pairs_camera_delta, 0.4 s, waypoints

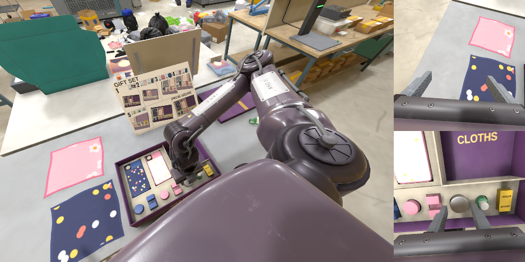R -36 201 619, 0 60 80, 87 -39 30, 47. L -539 333 328, -43 7 90, 75 -53 40, 110. Base. Head -41 53. Camera 700, 0 -60 -80

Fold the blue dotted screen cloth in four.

R: position x=+1 y=-37 z=-51 rotation rx=+0.0 ry=-0.3 rz=+0.2 | L: position x=+0 y=+0 z=+0
